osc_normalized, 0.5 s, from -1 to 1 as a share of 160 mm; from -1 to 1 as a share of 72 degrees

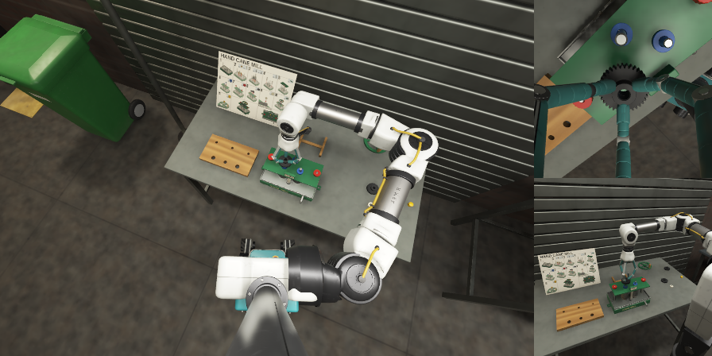R 479 -70 227, 0 -1 -100, -100 3 0, 21, tips 0 -15 199, 15 9 199, -15 9 199. Base. Camera 35 -5 1149, 36 1 -93, 3 -100 0

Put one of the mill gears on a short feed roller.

[0.011, -0.002, -0.070, 0.008, 0.001, 0.000, 0.93, 0.000, 0.000, 0.000, 0.000, 0.000, 0.000, 0.000, 0.000, 0.000, 0.000, 0.000, 0.000]
